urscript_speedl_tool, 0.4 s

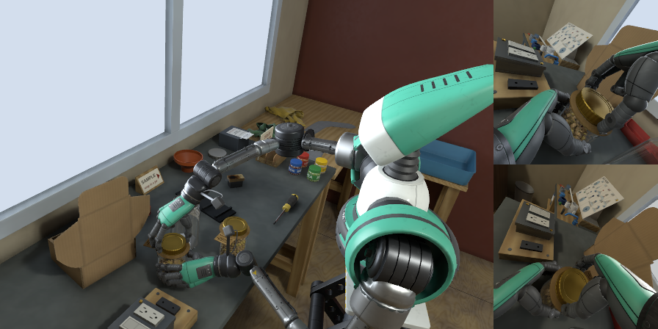R -126 741 839, 1 100 0, -85 1 -53, 70, tips 16 5 125, 24 90 125, 7 91 125, -9 41 58, -21 41 53. L -122 802 835, -67 38 64, 69 -1 73, 79, tips 14 -1 125, 21 -95 127, 4 -94 126, -12 -92 122, -28 -94 107. Base. Camera 862, 5 49 87, 99 -11 0

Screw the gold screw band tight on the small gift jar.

speedl(in_tool([0.000, -0.001, 0.002, 0.00, -0.01, 1.23]), a=5) # right
rq_move(107) # right
set_thumb([0.000, 0.000, 0.000]) # right
set_index([0.000, 0.000, 0.000]) # right
set_middle([0.000, 0.000, 0.000]) # right
set_ring([-0.001, 0.002, -0.003]) # right
set_little([-0.001, 0.002, -0.003]) # right
speedl(in_tool([0.000, 0.000, 0.000, 0.00, 0.00, 0.00]), a=5) # left
rq_move(84) # left
set_thumb([0.000, 0.000, 0.000]) # left
set_index([0.000, 0.000, 0.000]) # left
set_middle([0.000, 0.000, 0.000]) # left
set_ring([0.000, 0.000, 0.000]) # left
set_little([0.000, 0.000, 0.000]) # left
set_base([0.000, 0.000, 0.000])
